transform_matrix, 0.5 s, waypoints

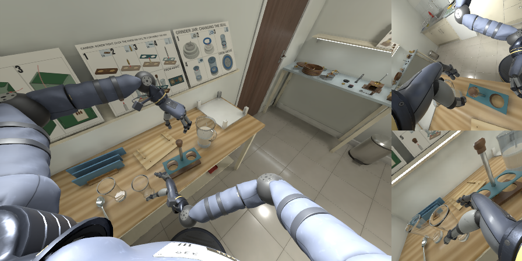R 303 255 148, -6 94 -34, 100 6 0, 96, tips 15 -10 123, 21 103 125, 4 104 125, -13 104 122, -28 101 104. L 501 174 355, 0 0 -100, 3 100 0, 56, tips 15 -11 124, 24 -82 126, 6 -83 126, -10 -41 67, -21 -39 60. Base. Head 11 48. Camera 128 15 777, 66 13 -74, 20 -98 0
right matrix: -0.022 0.998 -0.060 0.303 0.340 0.063 0.938 0.255 0.940 0.000 -0.340 0.148; gripper: 0.096; thumb: 0.015 -0.010 0.123; index: 0.021 0.103 0.125; middle: 0.004 0.104 0.125; ring: -0.013 0.104 0.122; little: -0.028 0.101 0.104
left matrix: -0.999 0.035 0.001 0.501 0.035 0.999 0.001 0.174 -0.001 0.001 -1.000 0.355; gripper: 0.056; thumb: 0.015 -0.011 0.124; index: 0.024 -0.082 0.126; middle: 0.006 -0.083 0.126; ring: -0.010 -0.041 0.067; little: -0.021 -0.039 0.060
base: 0.000 0.000 0.000
head: 0.200 0.834

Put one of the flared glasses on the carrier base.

right matrix: -0.022 0.998 -0.058 0.299 0.340 0.062 0.938 0.309 0.940 0.001 -0.341 0.129; gripper: 0.071; thumb: 0.015 0.013 0.128; index: 0.021 0.090 0.127; middle: 0.004 0.095 0.126; ring: -0.013 0.100 0.122; little: -0.028 0.100 0.105
left matrix: -0.999 0.035 0.001 0.501 0.035 0.999 0.000 0.174 -0.001 0.000 -1.000 0.355; index: 0.024 -0.083 0.125
base: 0.001 0.000 0.000
